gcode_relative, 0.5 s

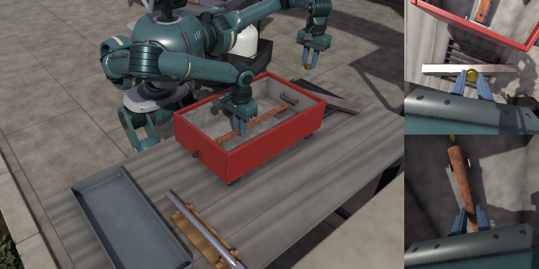R 409 14 74, 0 3 -100, -100 1 0, 21. L 388 374 190, -1 0 -100, -99 -12 1, 24. Base. Camera 1074 -653 799, -62 47 -62, 62 79 -2

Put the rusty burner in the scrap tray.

T1 G91 G1 X-0.2 Y-0.8 Z70.1 A-0.6 B0.2 C0.0 S0.2
T2 G91 G1 X0.0 Y0.0 Z0.0 A0.0 B0.0 C0.0 S0.0
